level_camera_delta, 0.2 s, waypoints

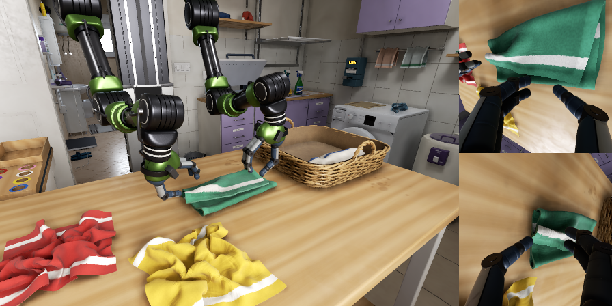R -131 322 560, 22 82 52, 57 -54 61, 49, tips 0 -12 145, 12 54 146, -12 54 146. L 73 298 644, -44 88 -18, 82 47 32, 34, tips 0 37 146, 12 -15 147, -12 -14 147. Base. Camera 1263, 0 36 93, 100 0 0

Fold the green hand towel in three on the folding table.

R498508500513511503501t500500499i500501500m500500500 L500500500500500500501t500500500i500500500m500500500
